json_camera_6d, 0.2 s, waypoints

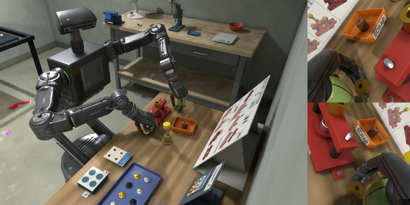R -37 131 1087, -1 81 59, 99 -9 13, 23, tips 16 30 123, 23 67 125, 6 68 125, -10 40 62, -21 39 56. L 119 21 1243, 1 81 59, -58 -48 66, 22, tips 15 -28 124, 24 -65 125, 6 -64 125, -10 -40 62, -21 -39 56. Base. Camera 761, 0 -81 -59
{"right": {"position": [-0.037, 0.131, 1.087], "rotation": [-0.157, -0.582, 0.798, 0.988, -0.087, 0.131], "gripper": 0.023, "thumb": [0.016, 0.030, 0.123], "index": [0.023, 0.067, 0.125], "middle": [0.006, 0.068, 0.125], "ring": [-0.010, 0.040, 0.062], "little": [-0.021, 0.039, 0.056]}, "left": {"position": [0.119, 0.021, 1.243], "rotation": [-0.817, 0.348, -0.459, -0.576, -0.478, 0.663], "gripper": 0.022, "thumb": [0.015, -0.028, 0.124], "index": [0.024, -0.065, 0.125], "middle": [0.006, -0.064, 0.125], "ring": [-0.010, -0.040, 0.062], "little": [-0.021, -0.039, 0.056]}, "base": [0.000, 0.000, 0.000]}

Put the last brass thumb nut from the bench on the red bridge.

{"right": {"position": [-0.036, 0.120, 1.079], "rotation": [-0.157, -0.582, 0.798, 0.988, -0.087, 0.131], "gripper": 0.007, "thumb": [0.016, 0.043, 0.120], "index": [0.022, 0.060, 0.124], "middle": [0.006, 0.059, 0.122], "ring": [-0.010, 0.040, 0.059], "little": [-0.020, 0.040, 0.054]}, "left": {"position": [0.119, 0.010, 1.235], "rotation": [-0.817, 0.349, -0.459, -0.576, -0.478, 0.663], "gripper": 0.007, "thumb": [0.017, -0.048, 0.117], "index": [0.022, -0.055, 0.123], "middle": [0.006, -0.057, 0.121], "ring": [-0.010, -0.040, 0.059], "little": [-0.021, -0.039, 0.055]}, "base": [0.000, 0.000, 0.000]}
